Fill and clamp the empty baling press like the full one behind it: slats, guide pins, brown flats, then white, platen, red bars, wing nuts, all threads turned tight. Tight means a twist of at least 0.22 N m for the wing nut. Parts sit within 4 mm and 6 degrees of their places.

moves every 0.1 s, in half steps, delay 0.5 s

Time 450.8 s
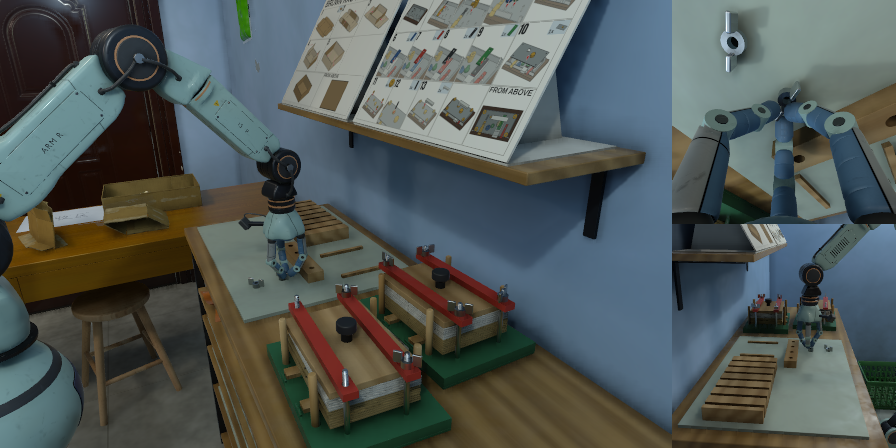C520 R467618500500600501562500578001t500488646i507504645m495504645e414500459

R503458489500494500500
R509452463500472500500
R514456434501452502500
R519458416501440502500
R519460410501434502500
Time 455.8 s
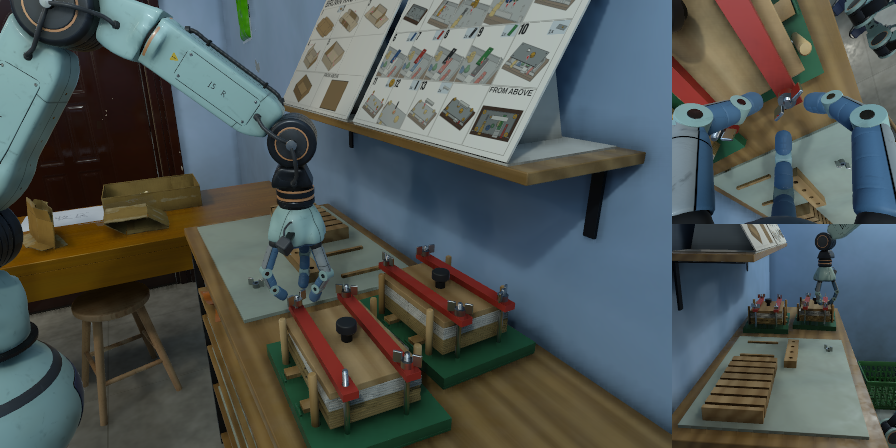C520 R482593430498600500420498560046t500469646i527516646m474514647e410484426

R459500492
R463500508500502500500
R469500523
R481500536500502500500
R497500542t500503500
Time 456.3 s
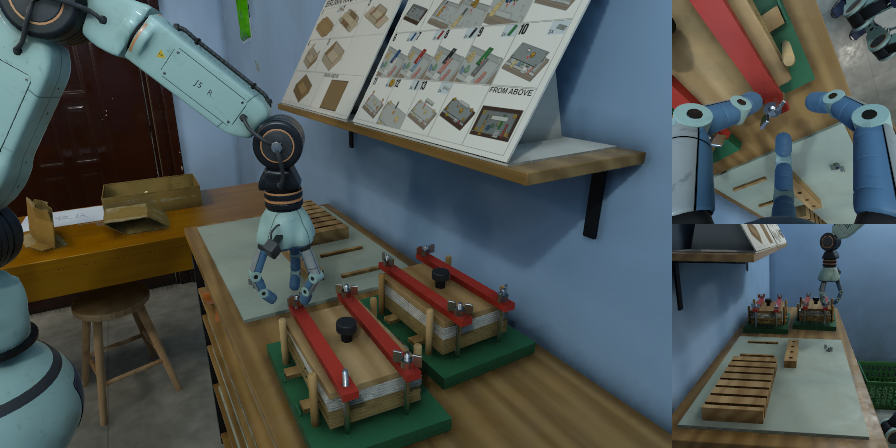C520 R474593427500600500420500560046t500469646i527516646m473515647e405480425

R518500537t500504500
R532500527501502502500
R540502510
R542502493500502500500
R533502475
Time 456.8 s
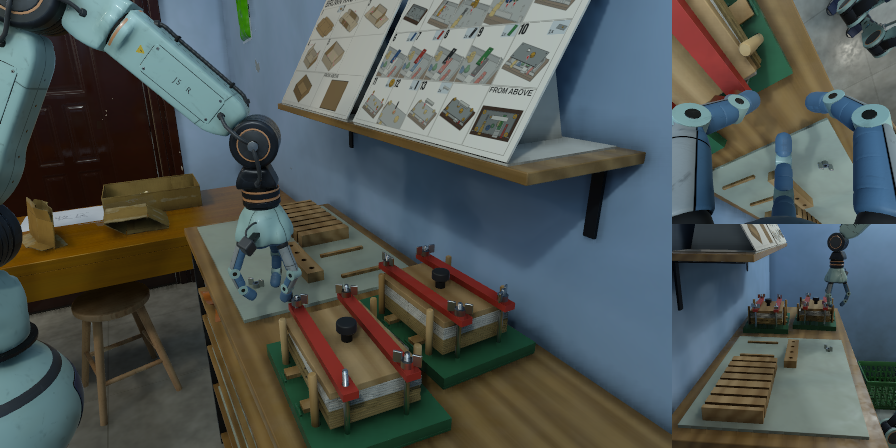C520 R469593434501600500421500561047t500467647i527516646m473515647e400478427

R519502464t500497500
R500502461t500496500
R482500463500502500500t500495501
R466500474t500495501
R458500490500502500500
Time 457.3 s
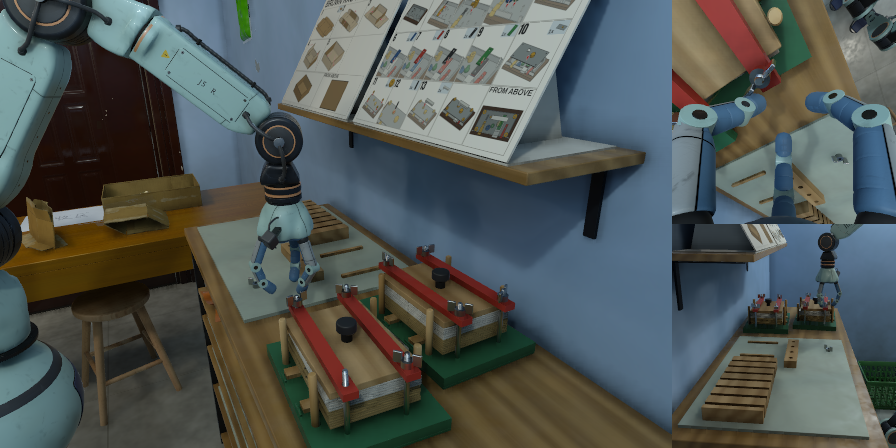C520 R478593435500600500422500563043t500473646i527516646m473515647e407482428

R459500511500502500500
R468500527500502500500
R485500537500502500500t500503499
R503500541500502500500t500505499
R522500536500502500500
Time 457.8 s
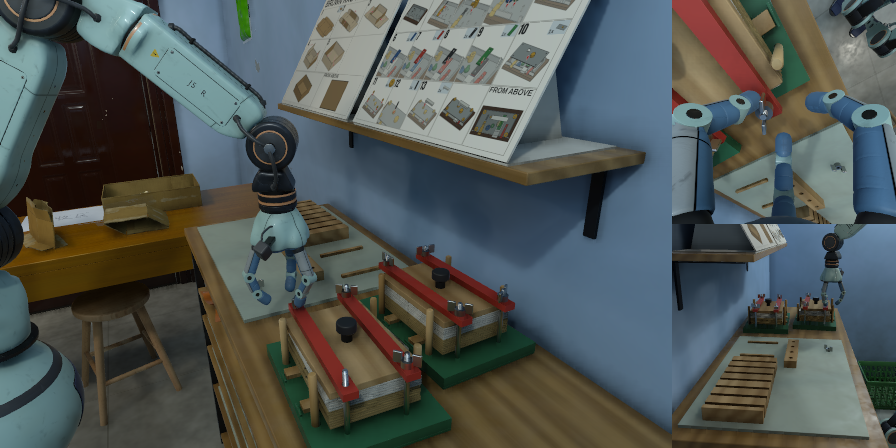C520 R472594428500600500423500564049t500465647i527516646m473515647e403479425

R534502526t500505499
R541502506500502500500
R541502489
R530502471
R517502462t500497501
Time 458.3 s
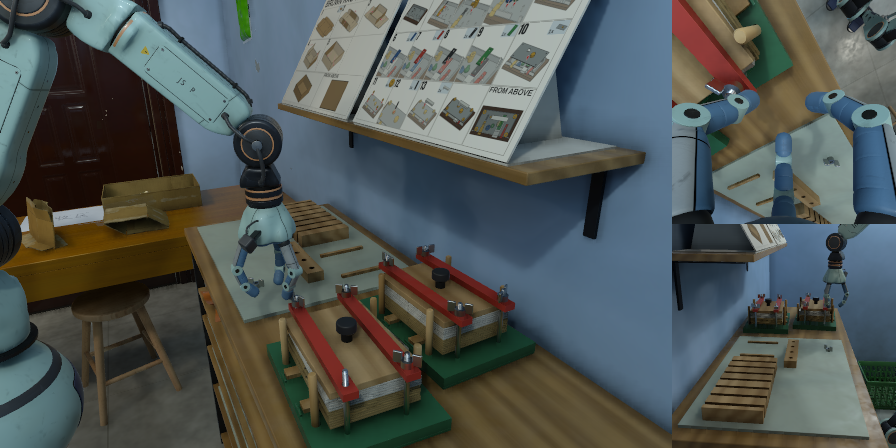C520 R472593437500600500424500565046t500469646i527516646m473515647e402479428

R496500462500502500500t500495502
R478500464t500494502
R465500476500502500500t500495502
R457502495t500497501
R460500515500502500500
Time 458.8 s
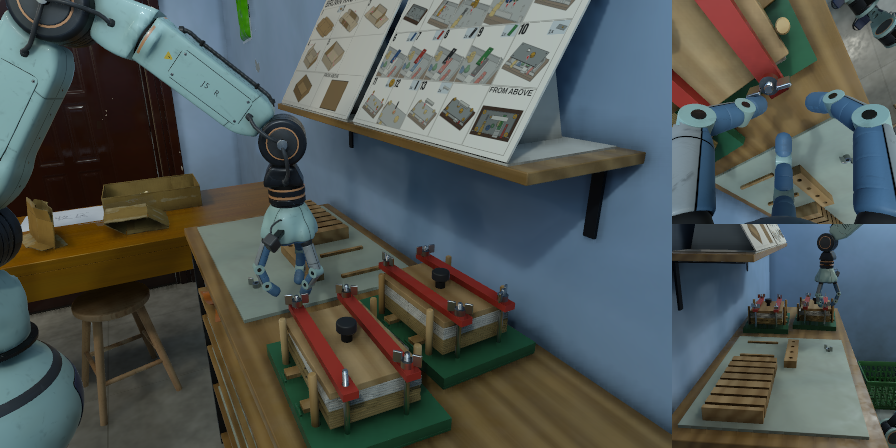C520 R479594433500600500425500566043t500474645i527516646m473515647e407482427

R471500531t500502499
R487500539501502502500t500504499
R507500542t500505498
R525500533500502500500t500506498
R537502521500502500500
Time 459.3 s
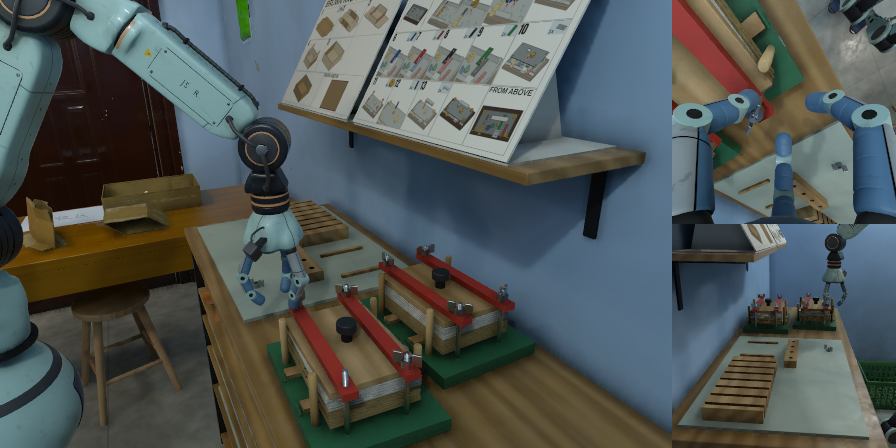C520 R470594430501600500426500567049t500464648i527516646m473515647e402479426

R540502502t500502500
R538502486500502500500
R527500470t500498501
R513502461t500496501
R492502461t500495502
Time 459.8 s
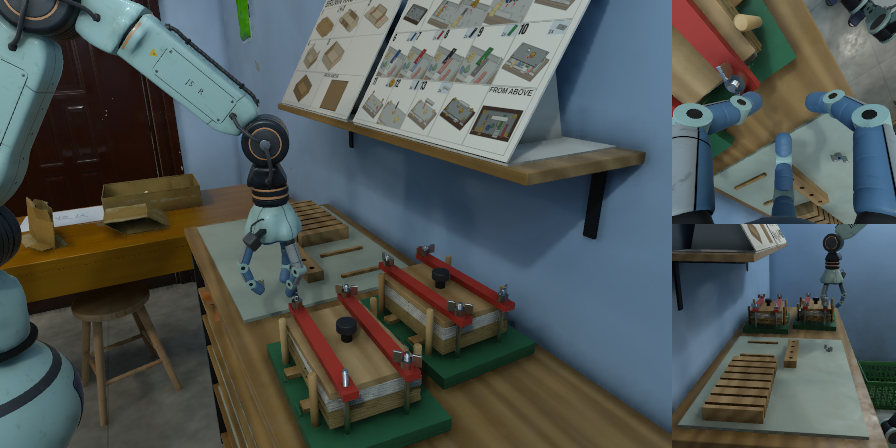C520 R474594438500600500427500569045t500471646i527516646m473515647e404481429

R476500465500502500500t500494502
R464500481t500495501
R456502499500502500500
R461500519500502500500
R473500532
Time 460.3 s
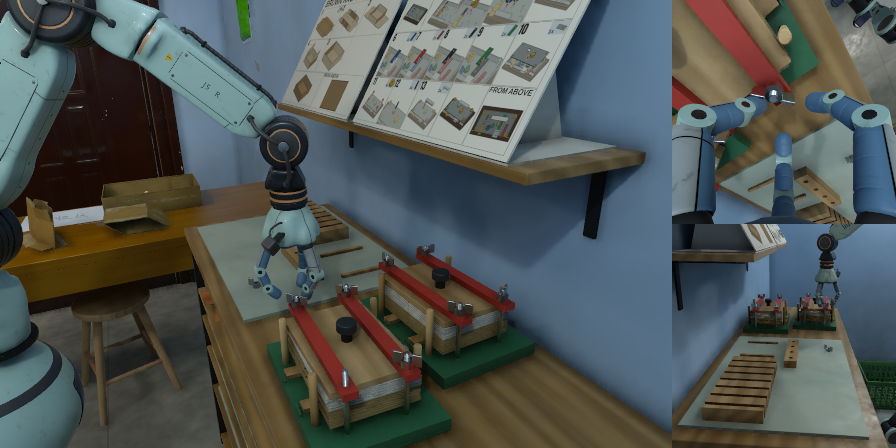C520 R478594430500600500428500569045t500471646i527516646m473515647e407482426

R492500539500502500500t500504499
R509500541500502500500t500505499
R527500530t500506499
R540502516501502502500t500505499
R543502499
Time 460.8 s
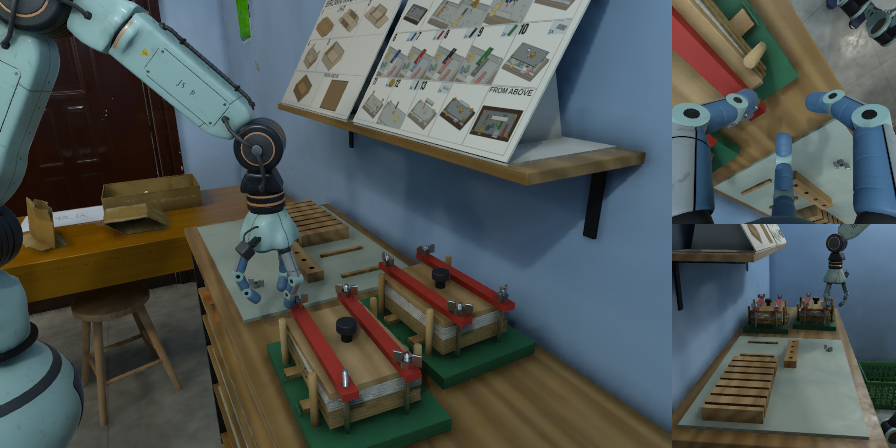C520 R470594431500600500429500570049t500464647i527516646m473515647e401479427

R537502482
R522502467499502498500t500498501
R506500459t500496501
R488500462t500495502
R473502470500502500500t500494502
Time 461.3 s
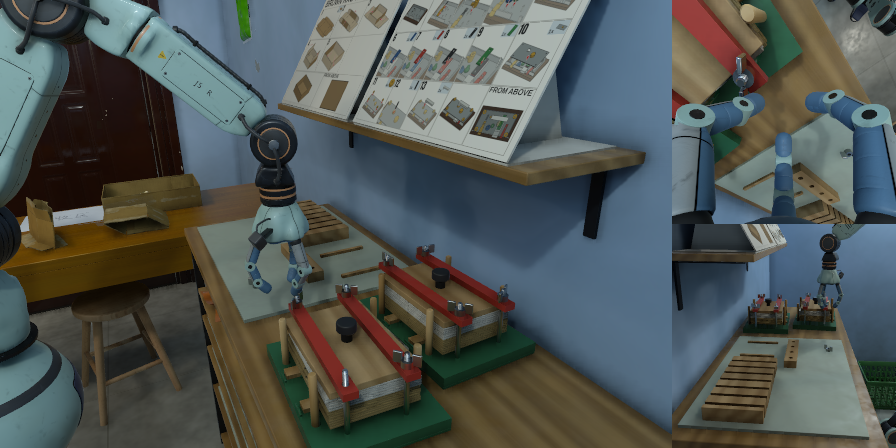C520 R477594438499600500431500572044t500473646i527516646m473515647e406482429

R461500486t500495501
R457500501
R464500522500502500500
R475498531i496497500m506497500
R486484518t500503499i491494500m511494500
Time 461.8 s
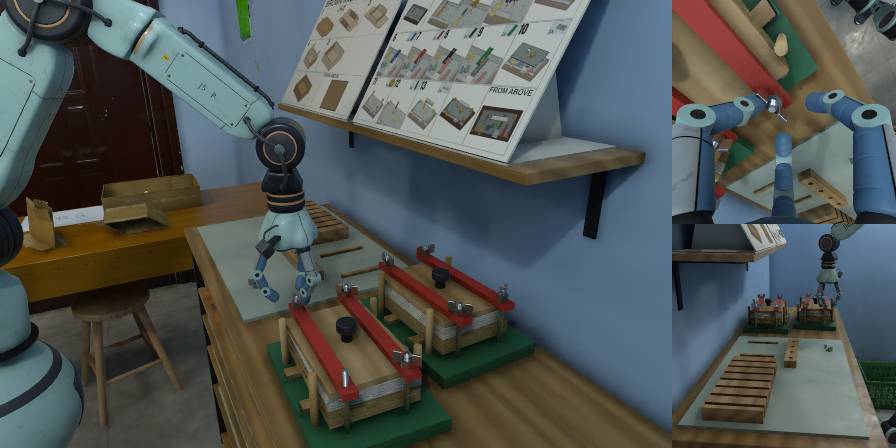C520 R476595428500600500432500573047t500468647i527516646m473515647e406481426

R500470500501500502500t500503499i491494501m511494500
R527468491t500504498i498499500m501500499
R550476487t500511498i494497497m506497497
R562488485t500511498i493496496m507496496
R560496486t500508501i497498501m503498501
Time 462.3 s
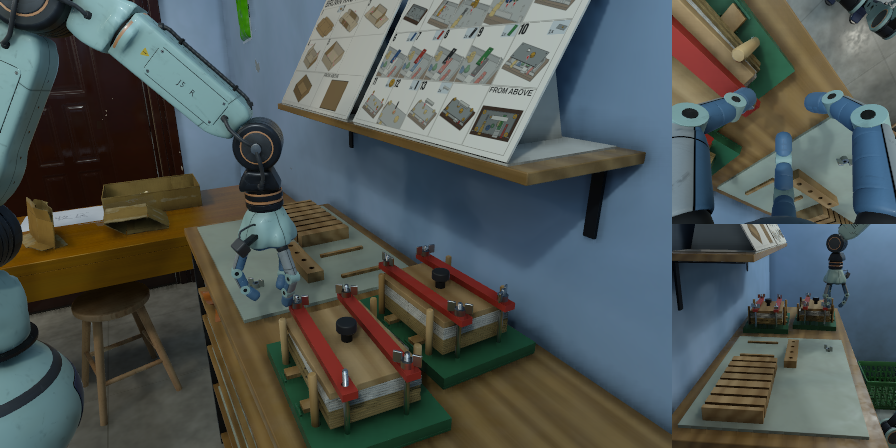C520 R469592432500600500432500574041t500463648i522512646m480512647e400478427

R535498491t500509501
R512498497t500503499i497499499m503498499
Rt500517492i478488487m522488487
R500500500t500503499i496498498m504498498
Rt500511496i489493493m511494493
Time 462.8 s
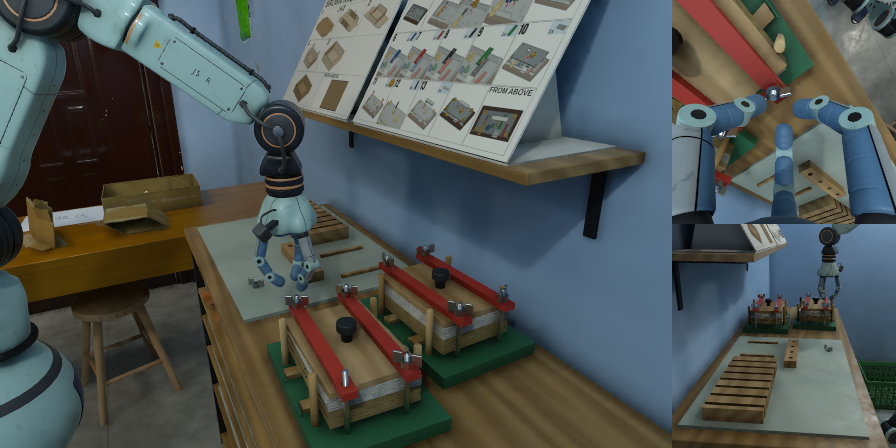C520 R481588429500600500432500574022t500475646i514508644m487508644e407482426

R499502498t500495504i508506505m491507505
R497514490t500500501i498500500m501500500
R495528483t500495504i508506505m492506505
R496534486t500497502m494504503
R498532494500506500500
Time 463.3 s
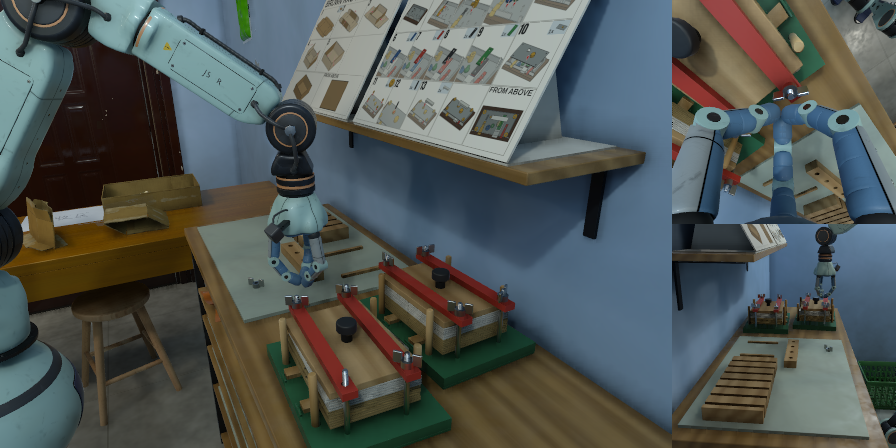C520 R483588429500600500432500574002t500487643i507503642m494502642e408482425

R497520497500534500500
R495506497500566500500
R495504497499582498500
R495502497498586499500i501503501
R494500500500584500500
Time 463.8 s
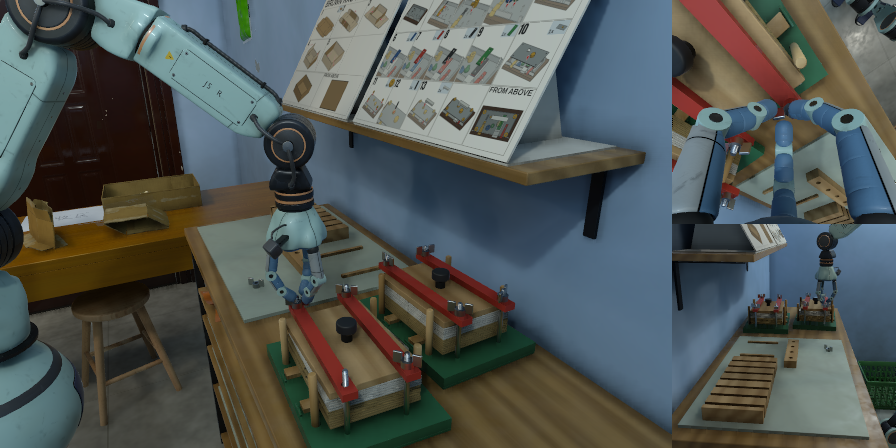C520 R482595426500600500436500577017t500483646i514507646m486508646e410484425

R494500502500578500500i499505501m501497500
R496502501500550500500i499506501
Ri499507501m501496499
hold
Ri499508501
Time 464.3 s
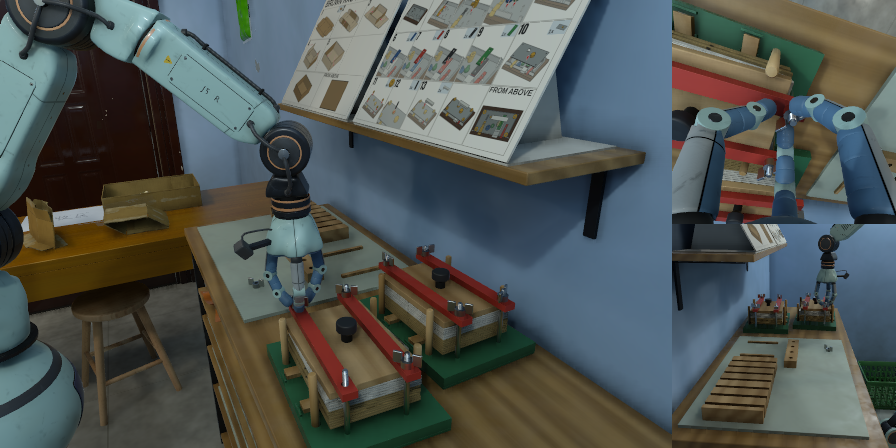C520 R481595425500600500499500600019t500483646i516505646m485511647e409483425

Ri499509501m502496499
R501500502500506500500m502495499
R499500502500528500500i498509500m502495498
R497500503498552501500i498510500
R497500503498564501500i498510501m503495498
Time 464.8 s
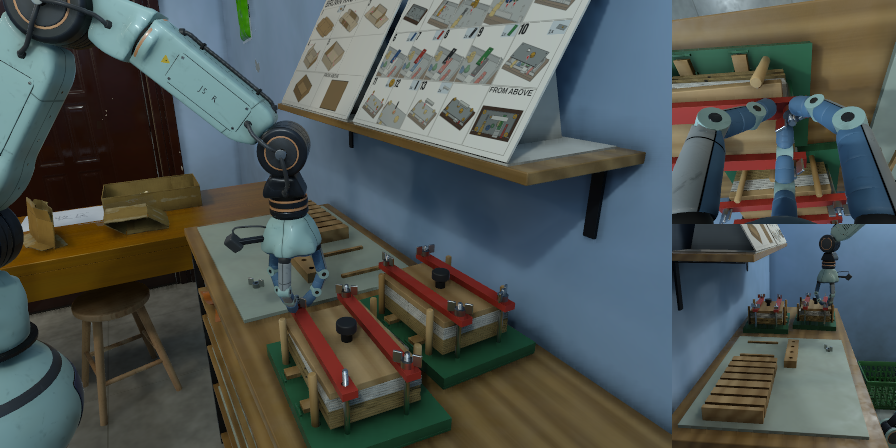C520 R480595425500600500521500598019t500483646i515506646m484510647e409483425

R499500502500562500500i498510501
R501500502500540500500i498510501
hold
Rm504494498
Ri497511501
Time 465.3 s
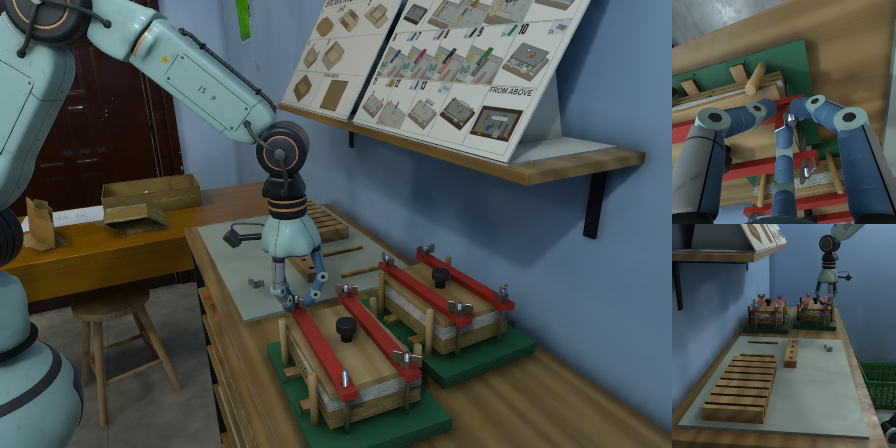C520 R479595425500600500550500586019t500483646i515507646m484510647e409483425

R502500501500506500500
R501500502500534500500m505493497
R499500502499564498500i497511501
R497500505499578498500
R499500504500578500500i496512500
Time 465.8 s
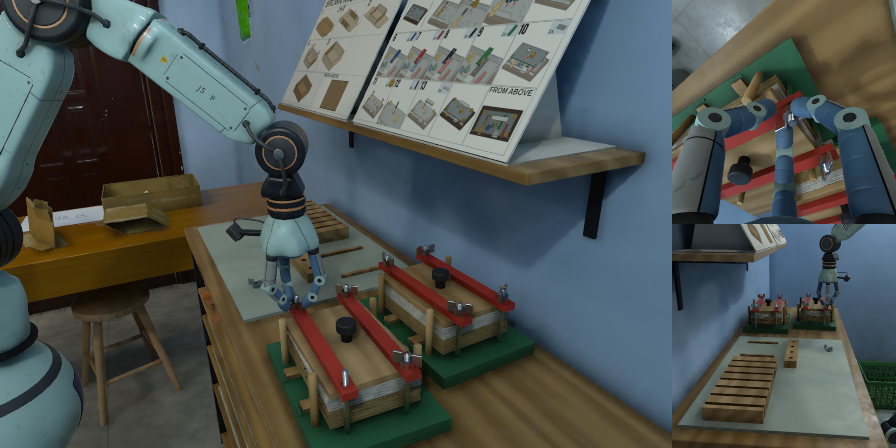C520 R479595425500600500564500577019t500483646i516507646m484510647e408483425

R501502504500550500500m505491496
R502502501500518500500m506491496
Rm506490496
Ri496513500
R502500499500506500500m507490495
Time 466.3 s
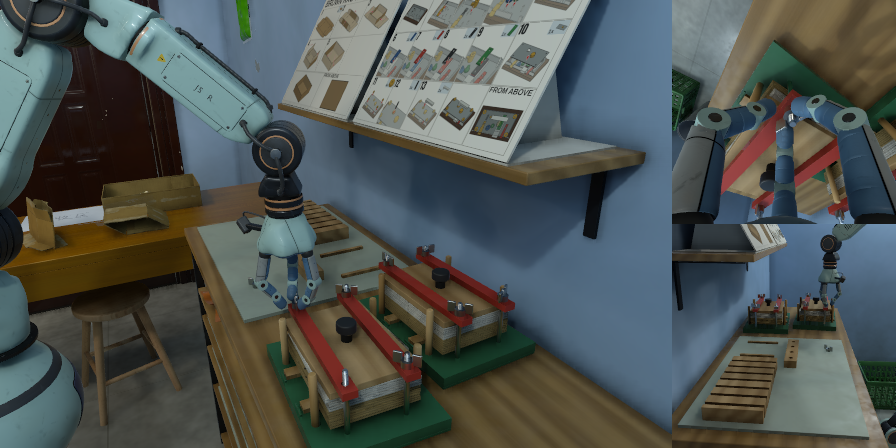C520 R478595426500600500595500530020t500483646i516507647m484511647e408482425

R502500501500526500500i495513500m507489495
R502500501498550501500i495514500
R501500504498560501500m507489495
R501500504500558500500m508488495
R502500501500538500500
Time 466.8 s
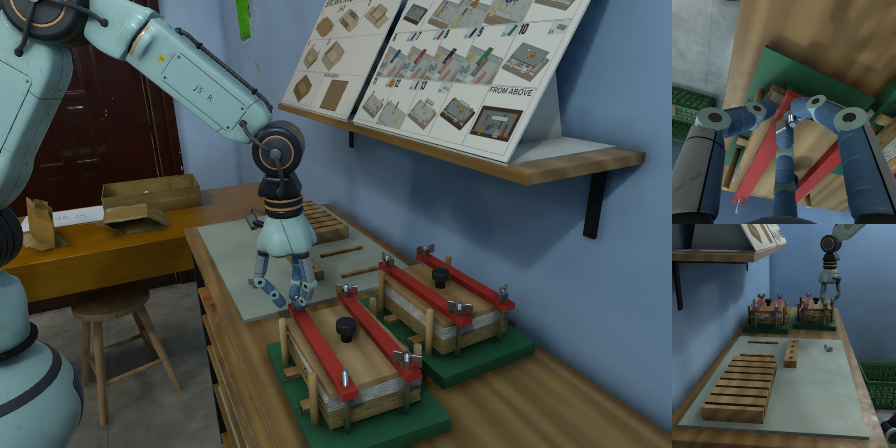C520 R478595426500600500597499524020t500483646i516507647m484511647e407482425

Rm508487494
Ri494514500
Rm509486494
hold
R501500498500506500500
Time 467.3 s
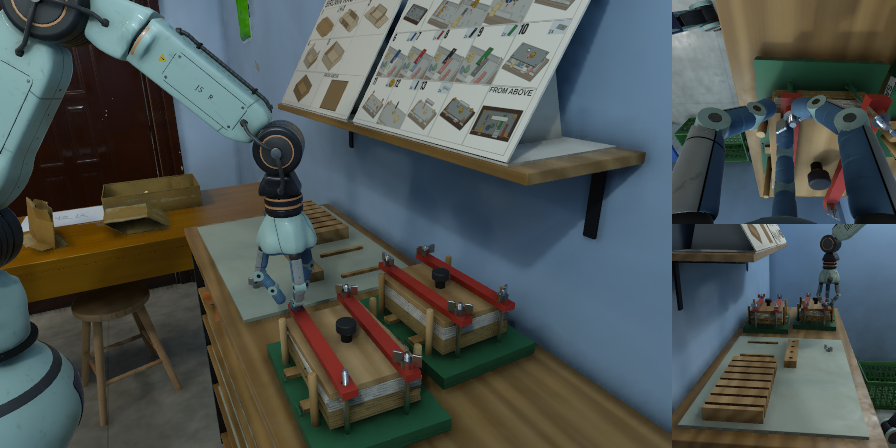C520 R478595427500600500599500483020t500483646i515508646m484511647e407482425

R502500499500528500500i494515500m510486493
R502500501500552500500
R503500503500562500500i493515499m510485493
R502500501500560500500
R502500499500540500500m511484492
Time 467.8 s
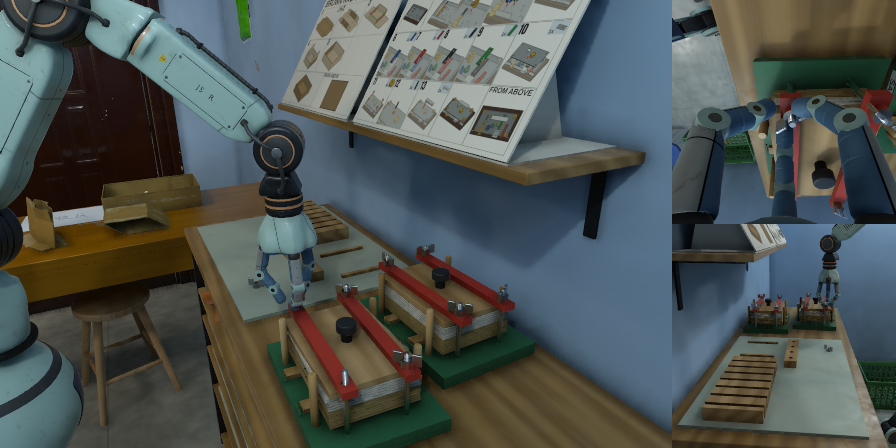C520 R478595427500600500598500482020t500483646i516508647m484510647e407482426

Ri492516499
hold
hold
R502500501500538500500m511484491
R503500503500572500500
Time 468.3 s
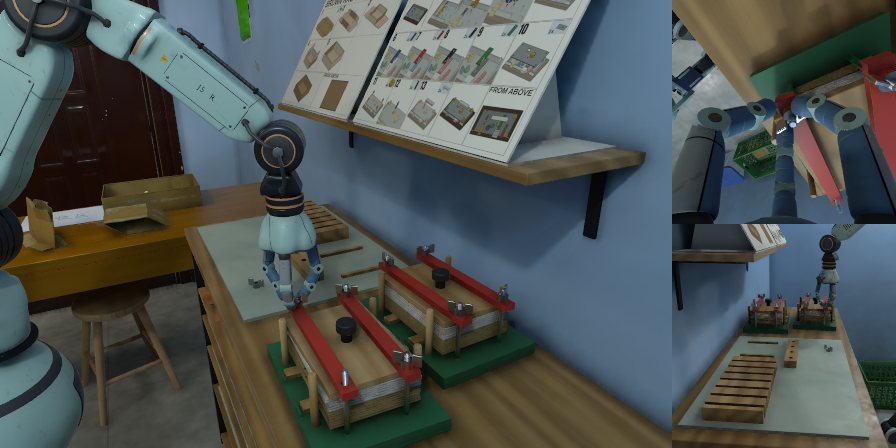C520 R478595428500600500581500441020t500483646i516508647m484510647e408482426

R505500503500584500500i491517499m511483491
R505500503500580500500
R502500501500550500500i491519499m512479490
R499500498500520500500i490524499m513478490
Ri490526499m513476489
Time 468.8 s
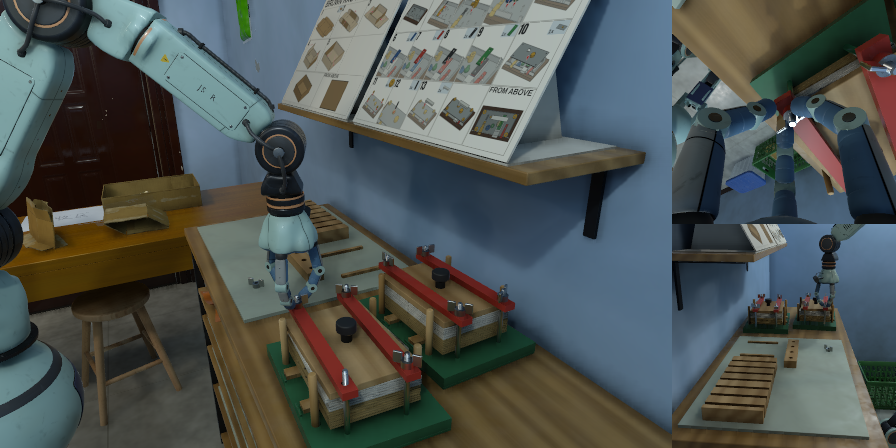C520 R479595429500600500563500422020t500483646i516507647m484511647e408482426

Ri489528499m513474489
Ri489529498m513473488
R499500496502500499500t500496500i493532498m510473488
R498500494502476499500i493534498
R498500492502446499500i493535498m509472488
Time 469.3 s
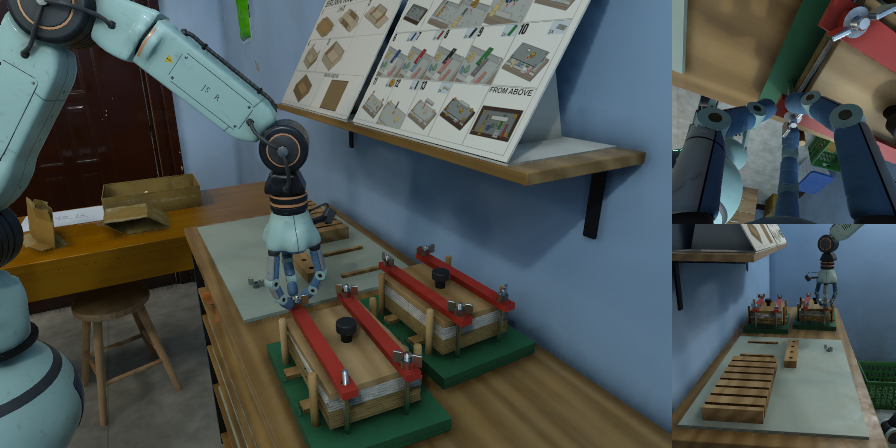C520 R480595430500600500531500405022t500483646i517500646m485518648e408483426

R498498492502418499500i493535498m509473488
R498498492500400500500i494533499m508473488
R497498490500392500500i495532498m507475488
R498492492502398499500t500505500i497513502m503489496
R494472508500432500500i500500502m501503501
R487456530498470501500i500491500m500511503
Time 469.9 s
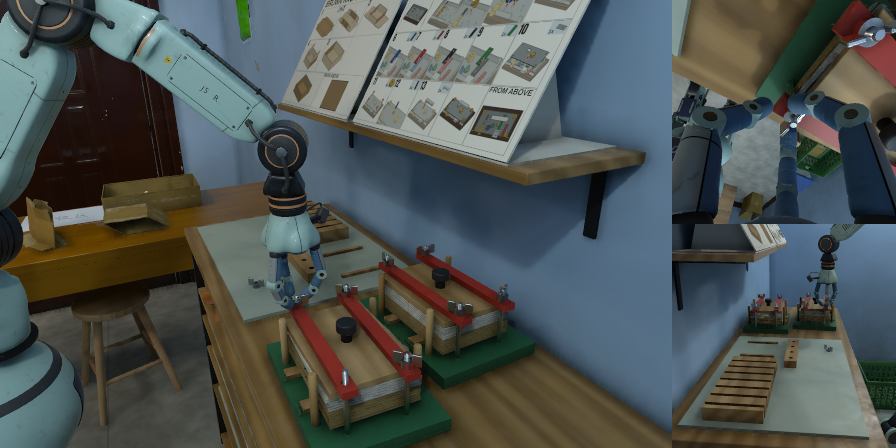C520 R479595429500600500558500418023t500479646i517505645m484512646e408483426

R474472565498488501500t500502500i499487500m499511503
R462496589498492501500i501494500m500505502
R458514598500494500500t500506497i494493496m508498497
R460524598500494500500t500501500i498498500m503499500
R461532595t500504498i494496497m505497497
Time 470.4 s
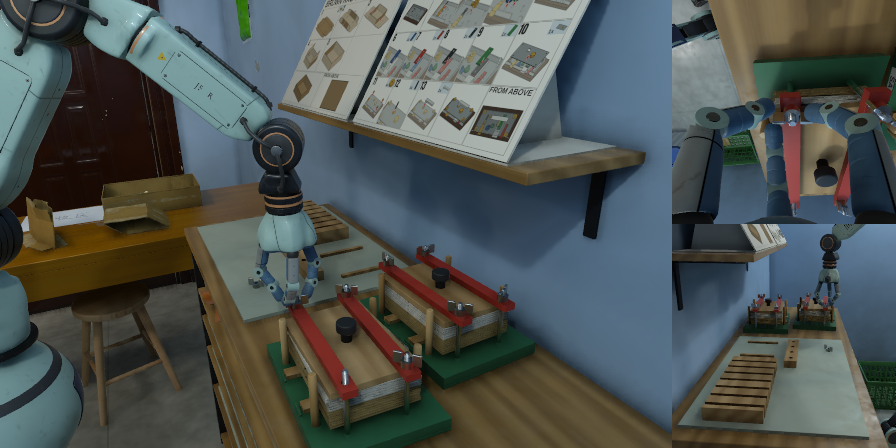C520 R477592429500600500599500485023t500483646i515519647m483502644e404480426

R461536595502496501500t500509496i488493493m510494494
R461538593502494501500t500501500i499499499m501499500
R460538591502494499500t500502499i496498499m504498499
R461540593502496499500t500493503i506504504m495503504
R462540589502496501500i505503504
